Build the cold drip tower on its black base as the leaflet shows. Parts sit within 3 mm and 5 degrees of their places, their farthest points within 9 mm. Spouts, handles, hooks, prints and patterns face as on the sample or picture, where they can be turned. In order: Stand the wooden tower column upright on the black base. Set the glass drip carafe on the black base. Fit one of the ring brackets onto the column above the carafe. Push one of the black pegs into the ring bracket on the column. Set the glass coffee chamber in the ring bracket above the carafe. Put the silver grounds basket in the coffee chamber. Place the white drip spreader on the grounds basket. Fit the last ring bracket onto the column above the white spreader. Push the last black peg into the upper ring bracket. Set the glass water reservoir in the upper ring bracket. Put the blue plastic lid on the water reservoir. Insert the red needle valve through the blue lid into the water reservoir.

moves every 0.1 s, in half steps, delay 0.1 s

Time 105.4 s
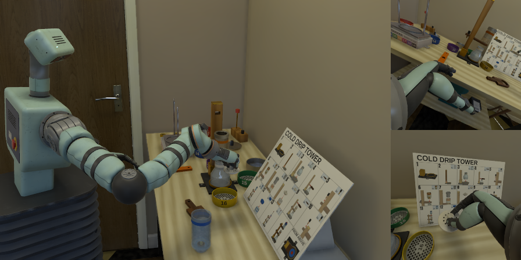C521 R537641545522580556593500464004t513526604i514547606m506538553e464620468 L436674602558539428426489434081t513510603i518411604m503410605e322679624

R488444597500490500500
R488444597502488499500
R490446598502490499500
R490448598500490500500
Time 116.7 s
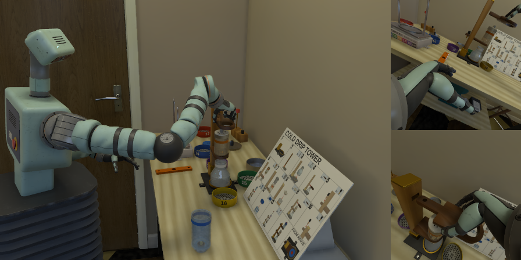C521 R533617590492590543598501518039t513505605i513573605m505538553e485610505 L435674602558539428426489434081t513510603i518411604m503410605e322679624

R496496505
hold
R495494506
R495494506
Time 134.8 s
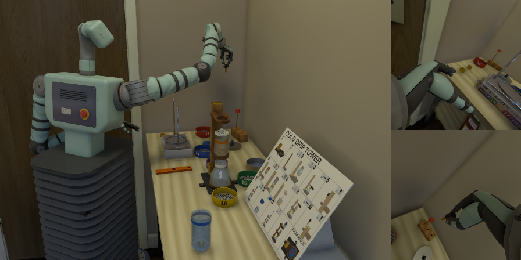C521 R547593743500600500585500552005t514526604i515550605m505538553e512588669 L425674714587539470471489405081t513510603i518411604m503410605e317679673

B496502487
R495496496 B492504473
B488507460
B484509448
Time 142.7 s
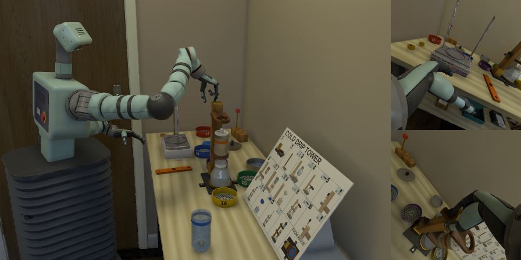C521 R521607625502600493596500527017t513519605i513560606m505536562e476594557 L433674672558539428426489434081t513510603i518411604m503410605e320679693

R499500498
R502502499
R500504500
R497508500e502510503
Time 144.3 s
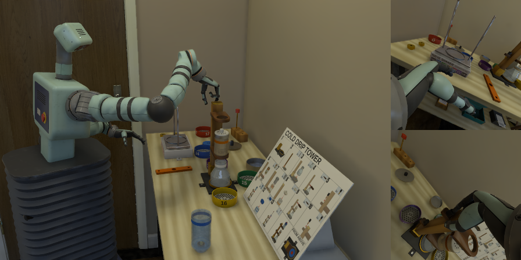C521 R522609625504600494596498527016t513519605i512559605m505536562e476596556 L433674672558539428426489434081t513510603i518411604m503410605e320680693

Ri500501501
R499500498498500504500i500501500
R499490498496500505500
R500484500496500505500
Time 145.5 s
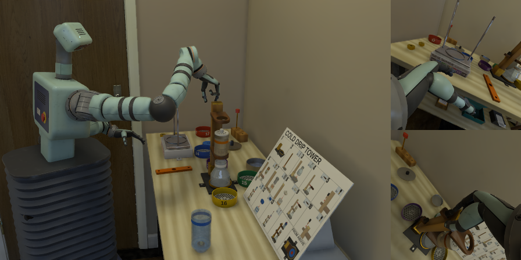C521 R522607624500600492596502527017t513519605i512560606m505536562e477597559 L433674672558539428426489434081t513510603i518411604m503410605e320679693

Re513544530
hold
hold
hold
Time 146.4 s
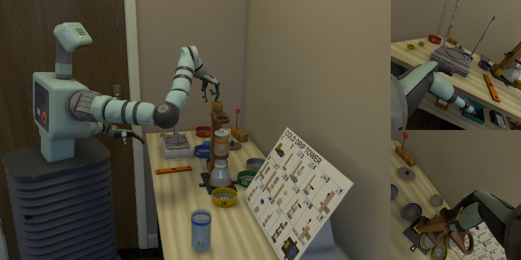C521 R522606624500600492596502527017t513519605i512560606m505536562e480603564 L433674672558539428426489434081t513510603i518411604m503410605e320679693

R495488421503526500500t500483500i500517500e475488444
R495506398506532501500t500482499i500518499
R495516391507536500500t501483498i501516498
R491522393510536500500e439488413
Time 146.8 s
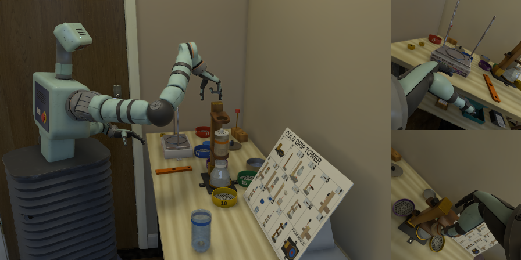C521 R522602610499600495599502510045t512501605i512579606m505536562e474599553 L433674672558539428426489434081t513510603i518411604m503410605e320679693

R488524396510536500500t500494499e436496423
R485526401512534499500e442526434
R483528402513532497500e455562451
R481532396515534496500
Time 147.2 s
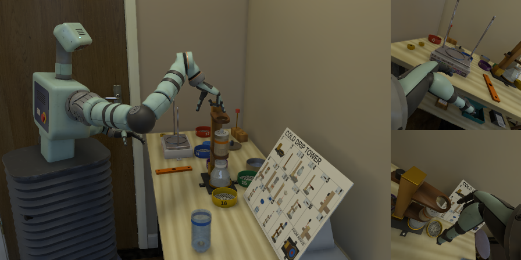C521 R520608587500600505599501484061t513489603i513589604m505536562e461600535 L433674671558539428426489434081t513510603i518411604m503410605e320679694

R480536395514534495500
R478536396515534493500
R477538397515534493500e451590485
R475540398514534492500e450590493
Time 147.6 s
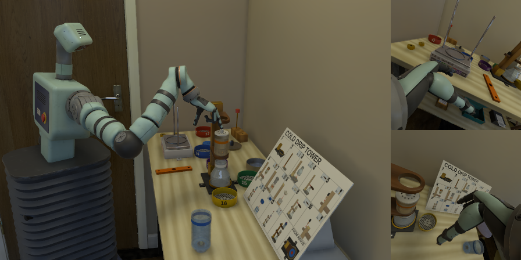C521 R517615568505599515593501464061t512489603i513589604m505536562e450619527 L433674672558539428426489434081t513510603i518411604m503410605e320680694

R476540400513534490500e454586502
R477542401511534491500e459582512
R476544403511534491500e462578519
R474544404510536490500e464572525
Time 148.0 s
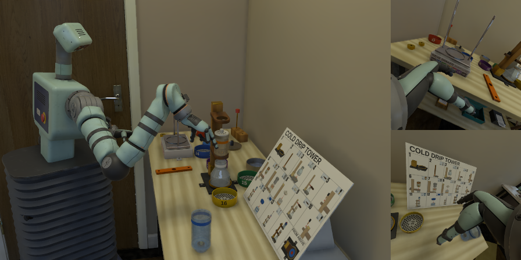C521 R513624543518595524579500439061t512490603i513589604m505536562e440637527 L433675671558539428426489434081t513510603i518411604m503410605e320680694

R474546404508536491500e469564529
R473546405505536494500e473554528
R472548408505536494500
R472548408502536493500
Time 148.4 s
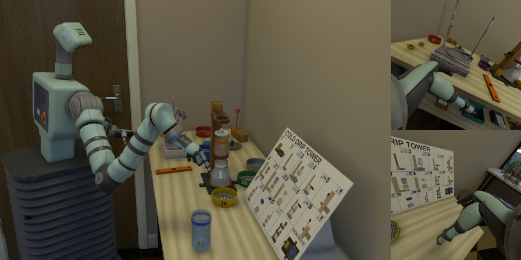C521 R509632524530592525563500422061t512490603i513589604m505536562e433651532 L433674671558539428426489434081t513510603i518411604m503410605e320679694

R474550409501538494500
R477552414501536494500
R483554425502532496500
R496552455500520497500
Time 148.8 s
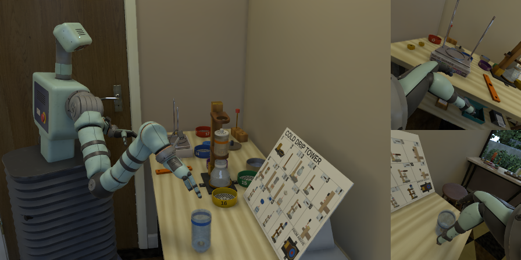C521 R503644501542589517537500407061t512490603i513589604m505536562e426657535 L433674671558539428426489434081t513510603i518411604m503410605e320679694

R509544488499510498500
R510526503
R504508505
hold
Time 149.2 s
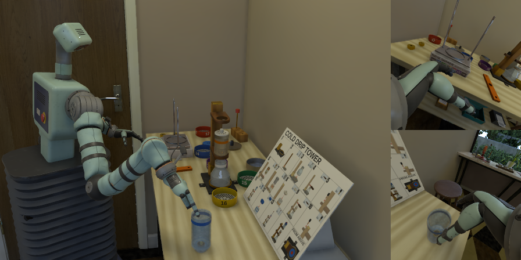C521 R504653495545589512527499404061t512490603i513589604m505536562e424660536 L433674671558539428426489434081t513510603i518411604m503410605e320679694

hold
hold
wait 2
R500498503
hold
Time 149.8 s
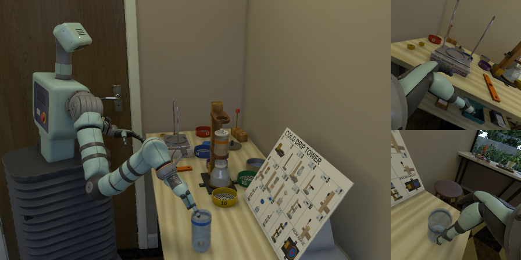C521 R504653495545589512527499404061t512490603i513589604m505536562e424660537 L433674671558539428426489434081t513510603i518411604m503410605e320679694

hold
hold
R510510503502500499500t500504501i499496501
R519524505
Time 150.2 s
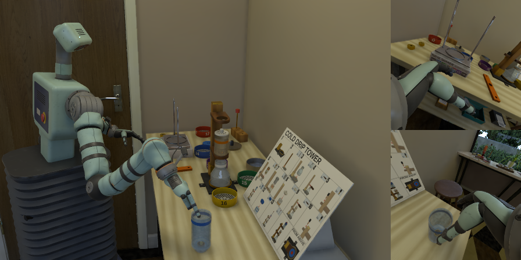C521 R505654495545589512527500404060t512490603i513589604m505536562e424660537 L433674671558539428426489434081t513510603i518411604m503410605e320679694

R519530505t500505501
R515532506i500497501
R510530507t500507502i500493502m500500499
R508524504t500502500i500497500m500501500
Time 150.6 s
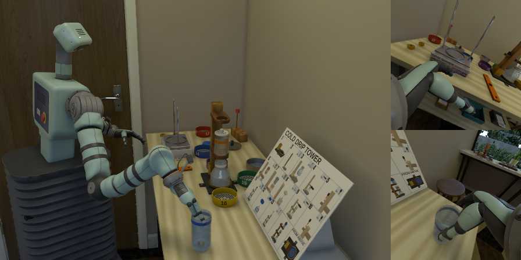C521 R509661496545588513528500404052t513495605i512584605m505536562e424662539 L433674671558539428426489434081t513510603i518411604m503410605e320679694

Rt500504501i500497501
R498500501t500508501i500493501m500500498
Rt500514501i500488501m500500497
Ri501489501
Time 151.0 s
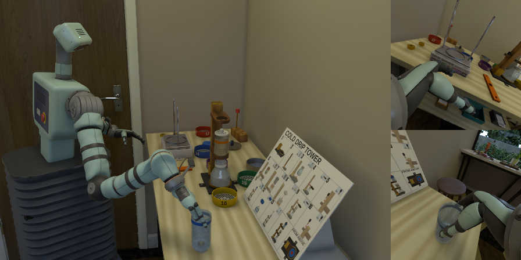C521 R510664497545588513527500404042t513502606i513576607m505537561e424662540 L433674671558539428426489434081t513510603i518411604m503410605e320679694

Rm500500497
Rt500509500i501492500
Rm500500497
Rt500510500
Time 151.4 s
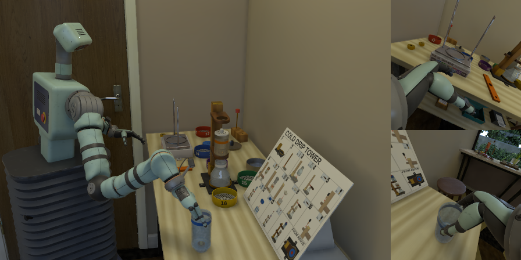C521 R510664497545588513527500404039t513504606i513574607m505537558e424662540 L433674671558539428426489434081t513510603i518411604m503410605e320679694

Ri500492500m500500497
hold
hold
R498474501i500490500m500500498
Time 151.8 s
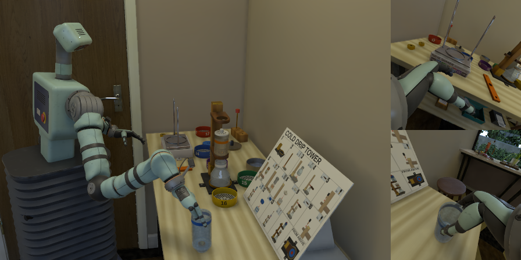C521 R510664497545588513527500404039t513504606i513574607m505537555e424662540 L433674671558539428426489434081t513510603i518411604m503410605e320679694

R498448501
R498426501
R496412501t502511500m500501499e533468480
R496402501e539460478
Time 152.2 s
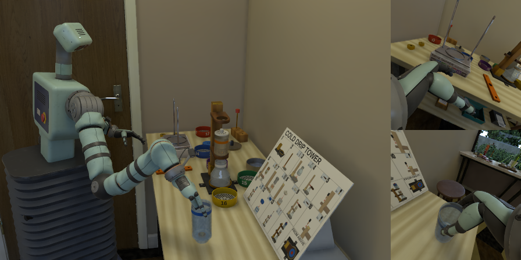C521 R510653497545588513528500404039t512504606i512574607m505537553e428660538 L433674671558539428426489434081t513510603i518411604m503410605e320679694

R498394501e545454480
R498392501e549448482
R497394502e549444485
R496394501
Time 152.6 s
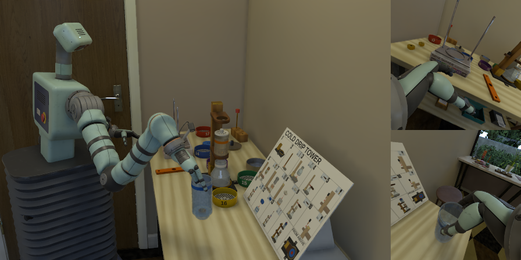C521 R510634497545588513528500404039t513505606i512574607m505538553e437650534 L433674671558539428426489434081t513510603i518411604m503410605e320679694

R497392500
R498392501
R497394502
R497398502e531422491
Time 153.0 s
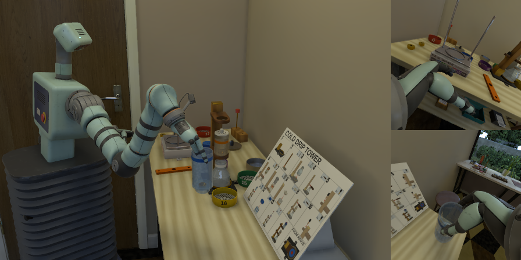C521 R510609497545588513528500404039t513505606i512574607m505538553e449635532 L433674671558539428426489434081t513510603i518411604m503410605e320679694

R497404502e521426491
R494422502
R494444502
R496468501t500510500
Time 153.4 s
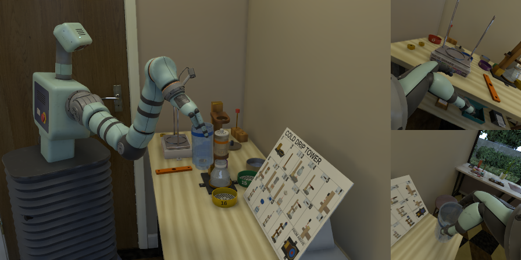C521 R510591497545588513527500404039t513505606i512574607m505538553e454619530 L433674671558539428426489434081t513510603i518411604m503410605e320679694

hold
hold
hold
hold
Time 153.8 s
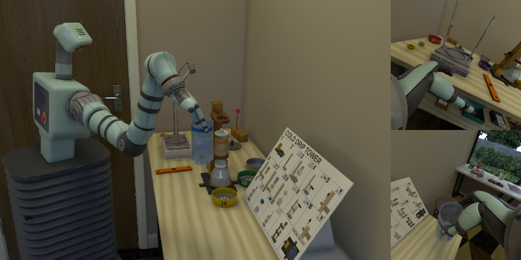C521 R510589496545588513527500404039t512505606i512574607m505538553e455616530 L433674671558539428426489434081t513510603i518411604m503410605e320679694

hold
hold
R494494502
hold
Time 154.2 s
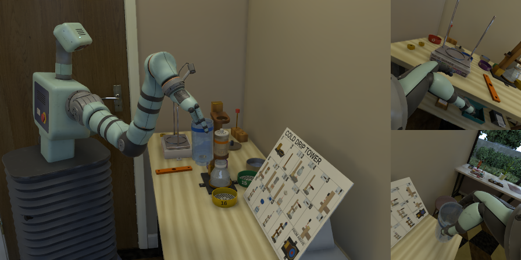C521 R510589497545588513527500404039t512505606i512574607m505538553e455616530 L433674671558539428426489434081t513510603i518411604m503410605e320679694

hold
R495494504
R500490507500498500500
R511482521502492499500
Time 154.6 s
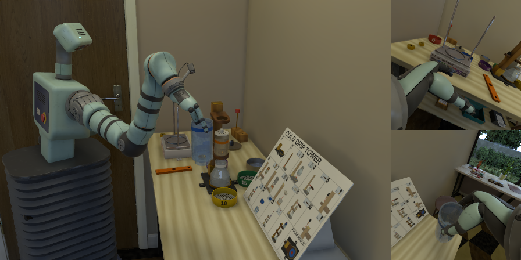C521 R510589497545588513528500404039t512505606i512574607m505538553e455616531 L433674671558539428426489434081t513510603i518411604m503410605e320679694

R526470543502486499500
R539456568500478500500
R548446589499472498500
R553442608500466497500
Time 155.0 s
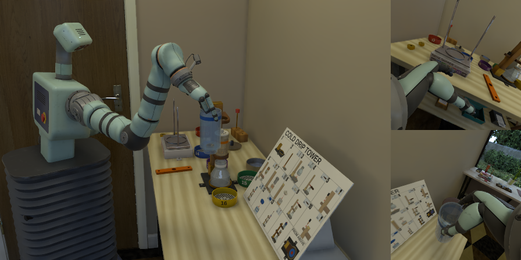C521 R516584506543588518537501407039t512505606i512574607m505538553e457611532 L433674671558539429426489434081t513510603i518411604m503410605e320679694

R552440624502460499500
R546444633502458499500
R538452639502458499500
R530462638503458498500
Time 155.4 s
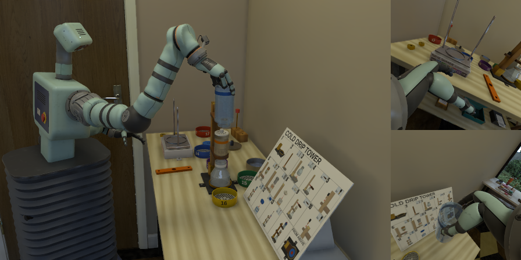C521 R529572536535589530564500423039t512505606i512574607m505538553e458597533 L433674671558539429426489434081t513510603i518411604m503410605e320679694

R521472630503460498500
R513482616503464498500e492454509
R507488595503470498500e494464509
R503494576503474498500e495474506
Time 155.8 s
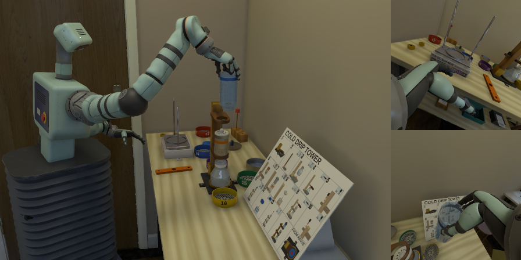C521 R534568563526589538582501443039t512505606i512574607m505538553e456583535 L433674672558539428426489434081t513510603i518411604m503410605e320679694

R499500568503478498500e507488510
R499516594502470499500e526512518
R494542628502460499500e527524515
R488558613502464499500e506512501
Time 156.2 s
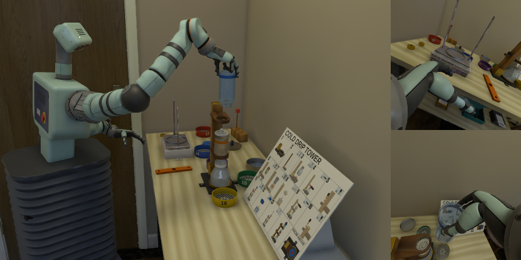C521 R534572582518588543592500461039t512505606i512574607m505538553e458581538 L433674671558539429426489434081t513510603i518411604m503410605e320679693

R487552565503478500500e475486484
R487536525503490500500e467470483
R488524507e469472486
R491516502500498500500
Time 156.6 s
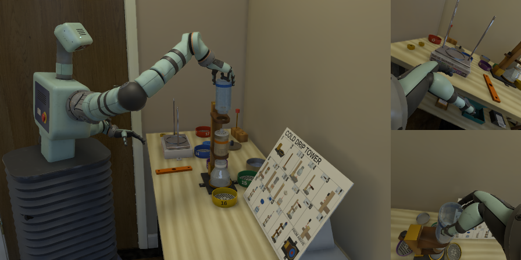C521 R532583595512588546597501475039t512505606i512574607m505538553e455579536 L433674671558539428426489434081t513510603i518411604m503410605e320679693

R496510501500498500500
hold
hold
hold
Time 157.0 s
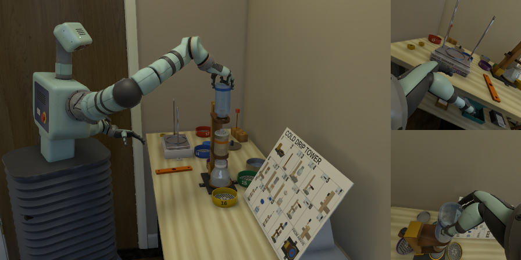C521 R532586595511588546597501476039t512505606i512574607m505538553e452576535 L433675672558539428426489434081t513510603i518411604m503410605e320679694

hold
hold
hold
R496496498
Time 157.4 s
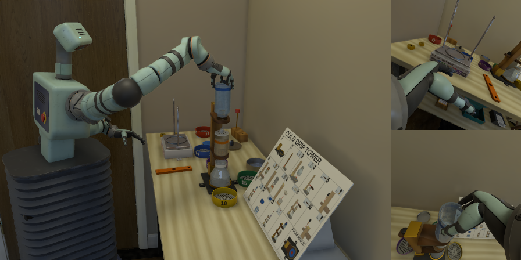C521 R532585595511588546597501476039t512505606i512574607m505538553e452576535 L433674671558539428426489434081t513510603i518411604m503410605e320679694

hold
hold
hold
hold
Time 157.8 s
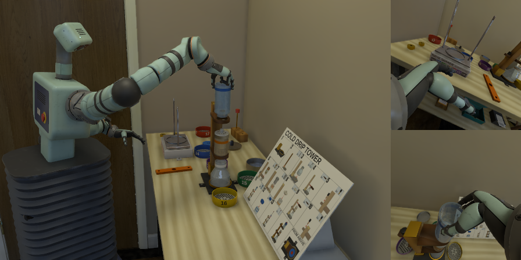C521 R532586595511588546597501476039t512505606i512574607m505538553e452576535 L433674671558539428426489434081t513510603i518411604m503410605e320679694

hold
R496494501
hold
hold
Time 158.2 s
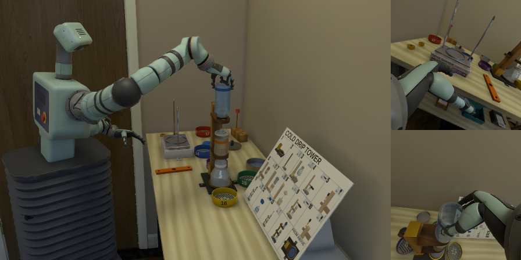C521 R532586595511588546597501476039t512505606i512574607m505538553e452576535 L433674671558539428426489434081t513510603i518411604m503410605e320679694

hold
hold
hold
hold
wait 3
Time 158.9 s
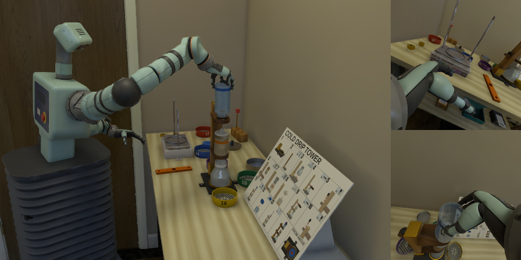C521 R532585595511588546597501476039t512505606i512574607m505538553e452576535 L433674671558539428426489434081t513510603i518411604m503410605e320679694

hold
Rt502510500
hold
hold
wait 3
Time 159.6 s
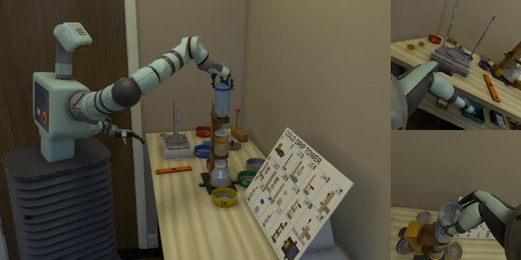C521 R532585595511588546597501476039t513505606i512574607m505538553e452576535 L433674671558539428426489434081t513510603i518411604m503410605e320679694

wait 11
R494498505496500498500
R493500508
R495502506497500500500
R497504502
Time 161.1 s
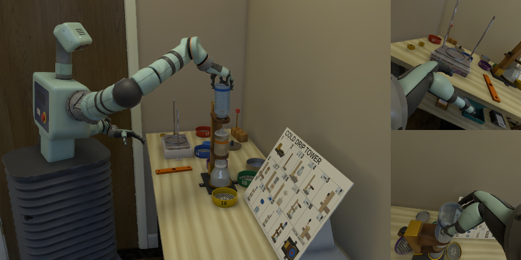C521 R531586595512589545597500476039t513505606i512574607m505538553e452576535 L433674671558539428426489434081t513510603i518411604m503410605e320679694

R496506501
R494504499
R494504499
R496504501
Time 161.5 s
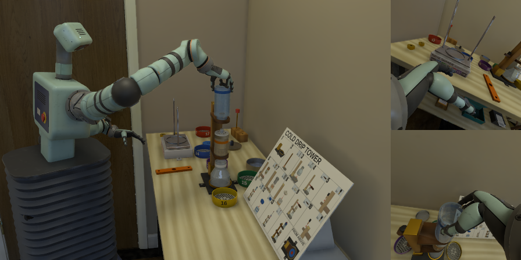C521 R531589596511589544597500476039t513505606i512574607m505538553e451575535 L433674671558539428426489434081t513510603i518411604m503410605e320679694

R496504501t500510500i501489500
R497506500
R497506500
R496502501e502504499
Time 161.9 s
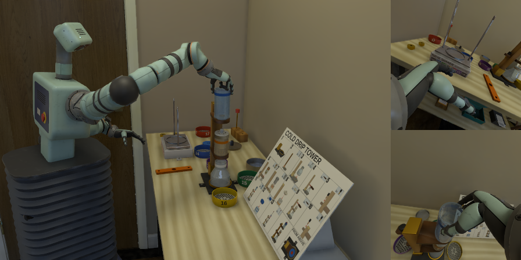C521 R531591596511589544597500476039t512505605i512574607m505538553e450574534 L433674672558539428426489434081t513510603i518411604m503410605e320679694

hold
hold
hold
hold
hold
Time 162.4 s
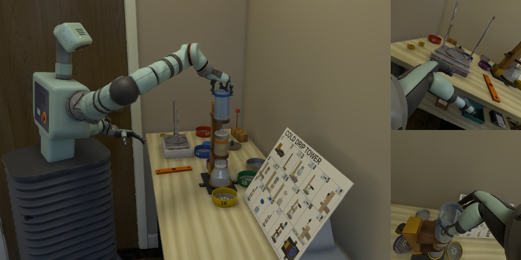C521 R531592596511589544597500476039t512505605i512574607m505538553e450574534 L433674671558539428426489434081t513510603i518411604m503410605e320679694

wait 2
R496496501t501507500i501493500
Rt500502500i500498500
R494494499t500499500i500501500
Rt500499500i500501500
R497494500t500498500i500502500
R497494500t500498501
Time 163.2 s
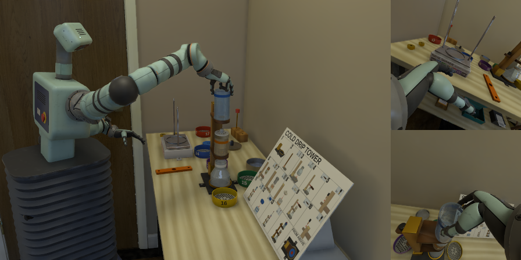C521 R531592596511589544597500476041t512503605i512575606m505538553e450574534 L433674671558539428426489434081t513510603i518411604m503410605e320679694

Ri500501501
hold
hold
hold
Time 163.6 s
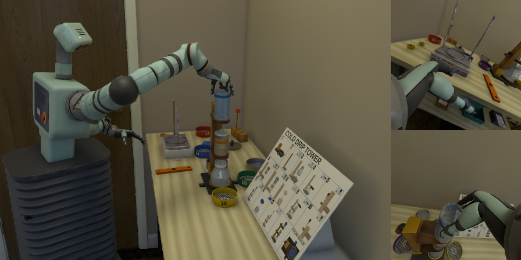C521 R531591595511589544597500476045t511501606i512579607m505538553e450574534 L433674672558539428426489434081t513510603i518411604m503410605e320679694

R494472495t501494499i500505499m500499507
R492450493t501493498i500506498
R490456520502492499500t501491498i501508498m500500506
R490478556506486498500t501493498i501507498m500500504
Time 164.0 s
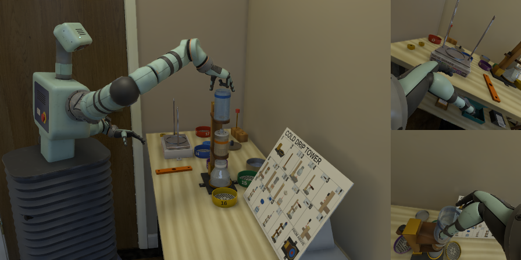C521 R531586594512589544597500476050t512497605i512582606m505537558e451575534 L433674672558539428426489434081t513510603i518411604m503410605e320679694

R492506582507482500500
R493528596507480500500m500499502
R490546598507482500500
R488556593507486500500t500499500
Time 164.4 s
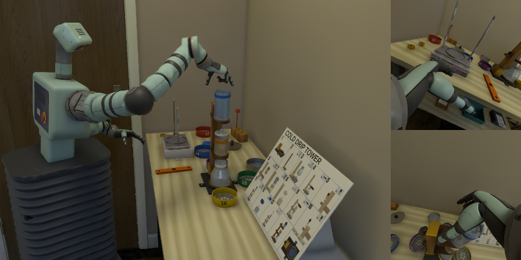C521 R529587610506587549599500488060t513490603i513589604m505537562e462585540 L433675672558539428426489434081t513510603i518411604m503410605e320679693

R487562588506486498500
R487566585506488498500
R488568583506490501500
R488570580506488501500
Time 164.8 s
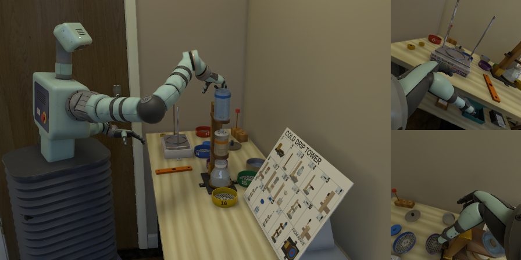C521 R527599628502585553600499498061t513489603i513589604m505536562e470595547 L433674672558539428426489434081t513510603i518411604m503410605e320679693

R488572580504488499500
R488574580504490499500
R488574577504492499500
R491576574506492501500
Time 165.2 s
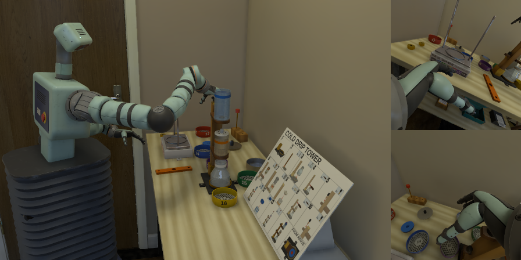C521 R525618648496583556600500507061t513489603i513589604m505536562e476606556 L433674672558539428426489434081t513510603i518411604m503410605e320679693

R494578575506490501500
R494578575506490501500
R497580572507490500500
R499582568507492500500
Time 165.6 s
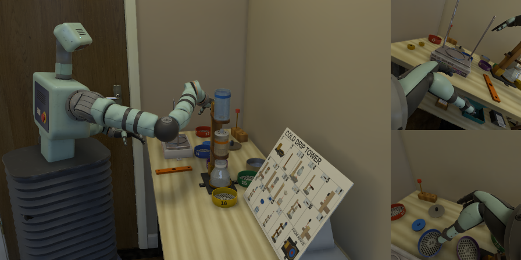C521 R524636665491581558599500514061t513489603i513589604m505536562e479619568 L433674672558539429426489434081t513510603i518411604m503410605e320679693

R503582566506492501500
R507584565507492500500
R509588564507492500500
R509588561507492500500
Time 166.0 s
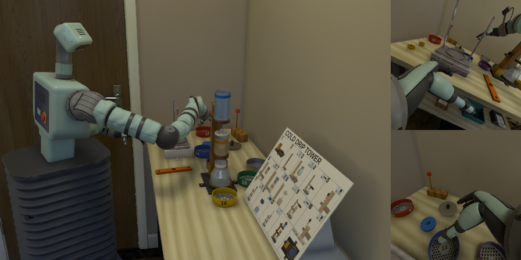C521 R524654680487578561598500521061t513489603i513589604m505536562e478632580 L433674672558539429426489434081t513510603i518411604m503410605e320679693

R509584558507494500500
R507580555506494501500
R501560544
R496540531
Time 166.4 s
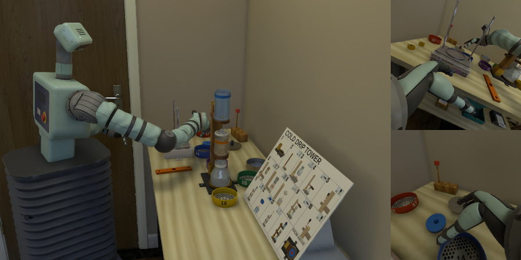C521 R526674694482575564596500527061t513489603i513589604m505536562e475641594 L433674672558539428426489434081t513510603i518411604m503410605e320679693

R497518515502500499500
R498502504
hold
hold
